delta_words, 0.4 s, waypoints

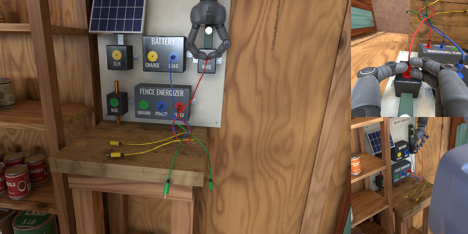R 107 43 839, 5 98 21, -99 2 14, 4, tips 0 -16 160, 15 8 160, -15 12 162. Camera 1093, 1 29 96, 100 -2 0

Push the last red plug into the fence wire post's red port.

R away 2 tipaway 0 close 4t500519487i500486491m500482490
